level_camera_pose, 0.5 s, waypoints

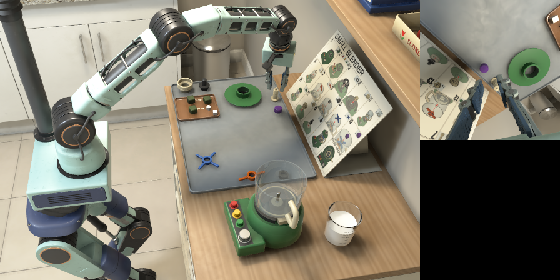R 229 945 1245, 7 97 21, -96 1 28, 31. Base. Camera 1080, 0 70 72, 100 0 0
R557736561507597521404501528031 B500500500

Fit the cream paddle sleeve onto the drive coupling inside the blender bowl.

R560743577511597524409500542031
